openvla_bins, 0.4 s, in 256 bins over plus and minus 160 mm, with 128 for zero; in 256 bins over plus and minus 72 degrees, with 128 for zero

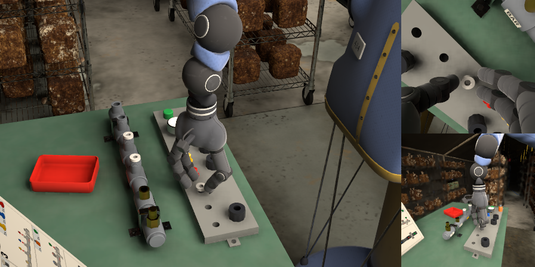R -2 101 1289, -2 81 59, -85 -33 42, 25, tips 0 -25 176, 15 23 178, -15 24 178. Camera 862, 1 -82 -58

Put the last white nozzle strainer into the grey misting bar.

128 136 133 128 128 128 42 128 128 128 128 128 128 128 128 128
